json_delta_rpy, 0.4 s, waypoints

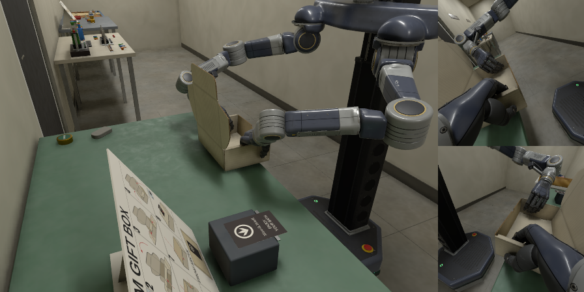R 454 -141 812, -50 3 -86, -8 99 8, 5, tips 16 39 123, 21 59 125, 4 59 124, -13 59 121, -28 60 109. L 446 105 816, -24 -16 -96, -4 99 -16, 3, tips 16 -44 121, 22 -62 124, 5 -62 124, -12 -62 121, -26 -65 109. Base. Camera 900 876 1328, -33 -82 -48, -93 38 -2

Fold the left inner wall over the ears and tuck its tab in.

{"right": {"position": {"x": -3.7, "y": -0.7, "z": -8.1}, "rotation": {"roll": -0.2, "pitch": 2.7, "yaw": -0.4}, "grip": 0.00, "thumb": {"thumb_x": 0.9, "thumb_y": 9.4, "thumb_z": -3.2}, "index": {"index_x": 0.3, "index_y": -6.1, "index_z": -2.2}, "middle": {"middle_x": 0.1, "middle_y": -0.8, "middle_z": -0.3}, "ring": {"ring_x": 0.0, "ring_y": -0.1, "ring_z": 0.0}, "little": {"little_x": 0.1, "little_y": -0.4, "little_z": 0.2}}, "left": {"position": {"x": 1.3, "y": -1.8, "z": 2.1}, "rotation": {"roll": -6.1, "pitch": 0.2, "yaw": 1.8}, "grip": 0.00, "thumb": {"thumb_x": 3.0, "thumb_y": -26.9, "thumb_z": -15.0}, "index": {"index_x": -2.6, "index_y": 17.2, "index_z": -7.7}, "middle": {"middle_x": 0.0, "middle_y": 5.8, "middle_z": -2.9}, "ring": {"ring_x": 0.0, "ring_y": 5.1, "ring_z": -2.0}, "little": {"little_x": 0.3, "little_y": 1.6, "little_z": -0.2}}, "base": {"forward": -0.1, "left": 0.0, "turn_left": 0.0}}
